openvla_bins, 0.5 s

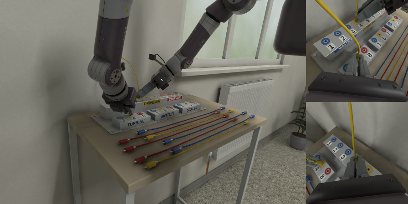R -48 -37 799, -76 61 21, 2 -30 96, 11. L -84 27 655, 15 47 87, 96 14 -25, 11. Base. Camera 284, 6 -95 -30

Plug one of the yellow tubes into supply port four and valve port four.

128 133 130 127 130 127 0 128 132 129 126 128 130 0 128 128 128
